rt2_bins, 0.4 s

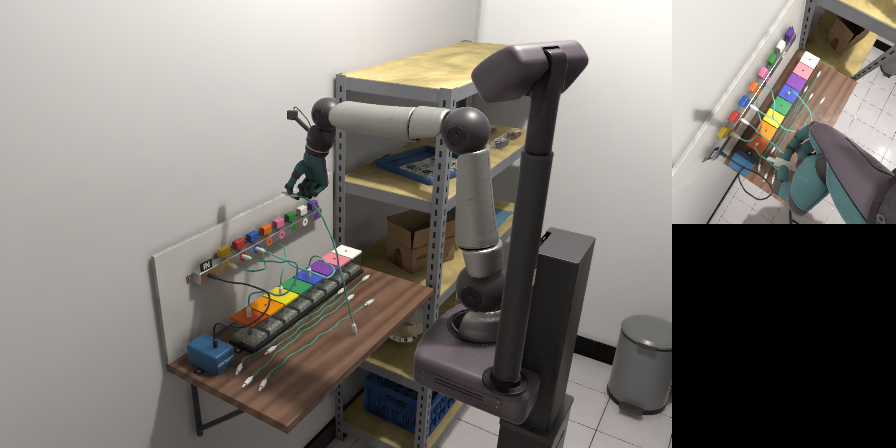R 565 43 1288, 26 66 -70, 11 -74 -66, 1, tips 18 35 106, 19 56 107, 6 46 62, -10 43 56, -22 42 50. Base. Camera -328 1153 1854, 51 -76 -41, -83 -56 0

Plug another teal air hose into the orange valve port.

0 157 100 64 136 141 125 254 128 127 129 128 129 129 128 127 129 128 128 128 128 128 128 128 128 128
